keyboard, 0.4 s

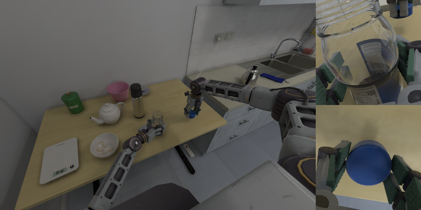R 233 622 630, 0 100 1, 94 0 34, 64. L 2 621 527, 57 24 79, 81 0 -59, 76. Camera 1529, 0 66 75, 100 0 0

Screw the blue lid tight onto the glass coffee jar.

R> a50 r93 s15 q10 x16 L> x18
